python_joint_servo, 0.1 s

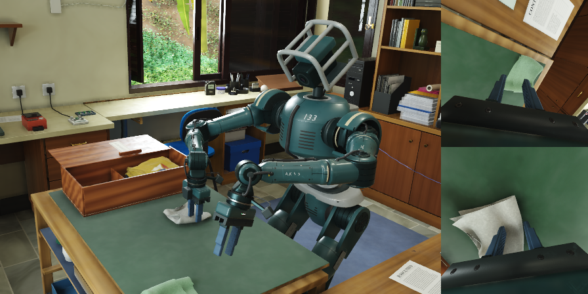R joints 73 24 -83 86 73 -91 61, 493 -90 34, 2 -4 -100, -1 100 -4, 38. L joints 93 40 -93 70 78 -73 -48, 646 299 152, 37 7 -93, 91 17 37, 35. Torso joints 348. Base. Camera 1230 1089 764, -55 -77 -32, -82 57 3
right.servo_j([1.277, 0.419, -1.445, 1.509, 1.271, -1.584, 1.066])
right.gripper.move(0.038)
left.servo_j([1.619, 0.706, -1.617, 1.221, 1.354, -1.280, -0.838])
left.gripper.move(0.035)
torso.move(0.348)
base.move(0.000, 0.000, 0.000)

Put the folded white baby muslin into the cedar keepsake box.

right.servo_j([1.270, 0.419, -1.448, 1.509, 1.264, -1.577, 1.067])
